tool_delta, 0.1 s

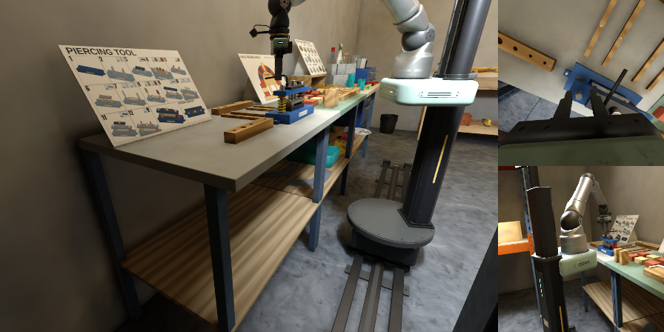R 105 38 945, 0 100 0, 0 0 100, 33. Base. Camera 1020, -1 38 93, 100 3 0

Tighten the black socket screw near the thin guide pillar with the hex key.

R508531501500500491500 B500500500
